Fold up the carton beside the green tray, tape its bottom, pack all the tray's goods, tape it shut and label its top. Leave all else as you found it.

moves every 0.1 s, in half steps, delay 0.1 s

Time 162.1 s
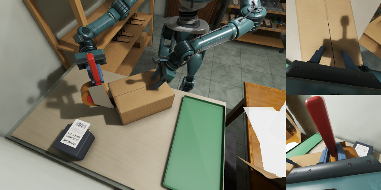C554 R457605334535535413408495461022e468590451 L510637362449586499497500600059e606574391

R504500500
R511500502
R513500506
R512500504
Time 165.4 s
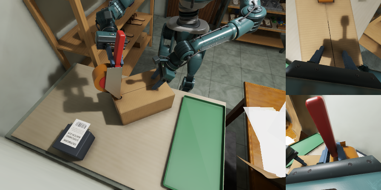C554 R478591343527533410413469463022e460596464 L510637362449586499497500600059e606574391

hold
hold
L510490489500506504460
R502504499499500503500 L521468477501512513460
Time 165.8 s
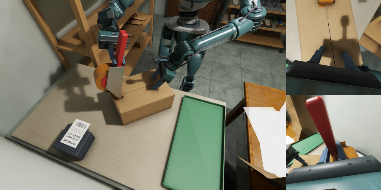C554 R478591343527533409412469463022e460596464 L511637362448585500499500600059e607575391

R522510508496500512500 L539464458503520527460
R545518518491500523500 L553484449505528537460
R556524524489500526500 L553506446503528538460
R560526523489498526500 L544518455503524534500
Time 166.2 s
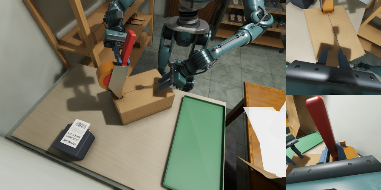C554 R485592346521530407418454466022e460599467 L520632352431571512516498599023e617583391

R557528522490498525500 L524532475501514521500
R560528523491500523500 L509544492
R557532522491500523500 L500532500
R555536522491498523500
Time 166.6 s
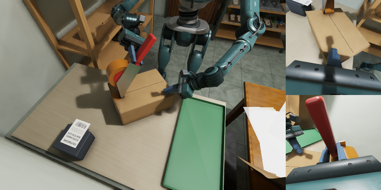C554 R497597351515526405430434471022e464606470 L523636349424563517522500597000e615588393

R551542517492498524500
R551546517491500523500 L503524501
R551548517492500522500
R551548517492500522500
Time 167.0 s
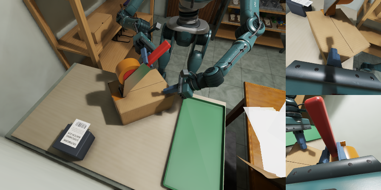C554 R507604356511519402446419478022e471615474 L523636349424562517522500598000e615588393

R550546518492500522500
R550546518492500522500
R550544518492500522500
R549542516493498519500
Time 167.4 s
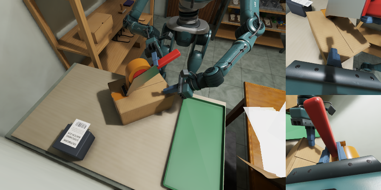C554 R517612360507513401464408486022e480624478 L523636349424562517522500598000e615588393

R533528510497498509500
hold
R499504498504500495500
hold
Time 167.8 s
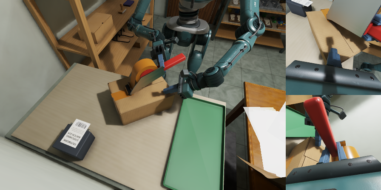C554 R522615362507510401471405488022e483627480 L523636349424562517522500598000e615588393

hold
hold
R500506496e482486490
Re459470481
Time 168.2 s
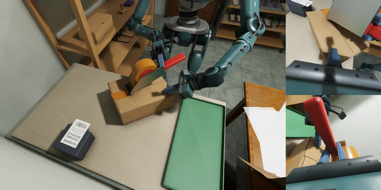C554 R522615361507510401471405488022e482626480 L523636349424562517522500598000e615588393

Re449458476
Re449454476
R498504497e452452474
Re455450472
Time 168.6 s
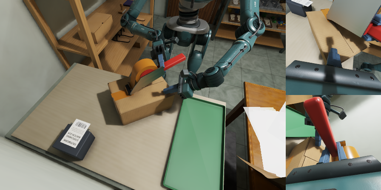C554 R522615361506510401471405488022e472617475 L523636349424562517522500598000e615588393

Re460448471
R498504497e469454475
Re483472485
hold
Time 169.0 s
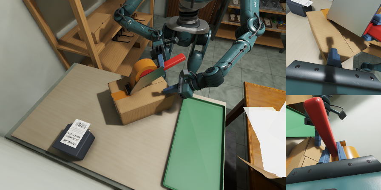C554 R522615361506511401471405488022e466608470 L523636349424562517522500598000e615588393

hold
R519506507
R540506514
R559506521
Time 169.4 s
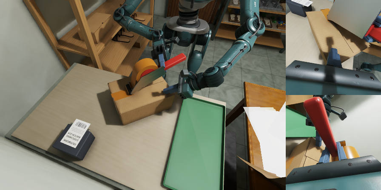C554 R525615363506510401471405489022e467609469 L523636349424562517522500598000e615588393

R567504523
R568504525
R570504526
R567506526e538522485
